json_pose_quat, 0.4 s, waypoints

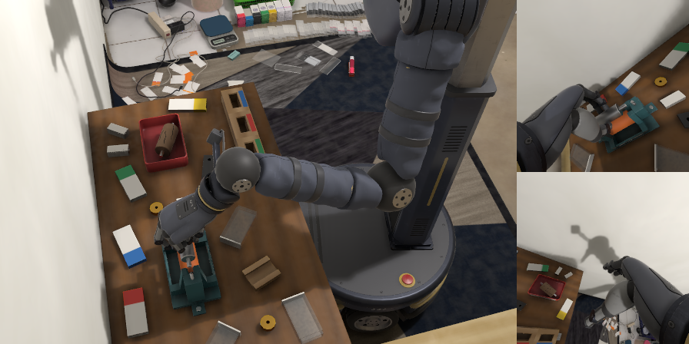R 542 6 403, 0 0 -100, 100 0 0, 96, tips 15 -12 123, 21 106 124, 4 106 125, -13 107 122, -28 104 102. L 496 428 113, 0 0 -100, -97 -22 0, 21, tips 15 -29 124, 24 -65 125, 7 -65 125, -10 -42 56, -22 -42 51. Camera 360 993 1029, 0 -62 -79, -100 1 -1
{"right": {"position": [0.542, 0.006, 0.403], "rotation": [0.000, 0.707, 0.707, 0.000], "gripper": 0.096, "thumb": [0.015, -0.012, 0.123], "index": [0.021, 0.106, 0.124], "middle": [0.004, 0.106, 0.125], "ring": [-0.013, 0.107, 0.122], "little": [-0.028, 0.104, 0.102]}, "left": {"position": [0.496, 0.428, 0.113], "rotation": [0.000, -0.782, 0.623, -0.001], "gripper": 0.021, "thumb": [0.015, -0.029, 0.124], "index": [0.024, -0.065, 0.125], "middle": [0.007, -0.065, 0.125], "ring": [-0.010, -0.042, 0.056], "little": [-0.022, -0.042, 0.051]}}

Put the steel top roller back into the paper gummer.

{"left": {"position": [0.496, 0.427, 0.105], "rotation": [0.000, -0.783, 0.622, -0.002], "gripper": 0.006, "thumb": [0.016, -0.046, 0.118], "index": [0.023, -0.057, 0.122], "middle": [0.006, -0.056, 0.121]}}
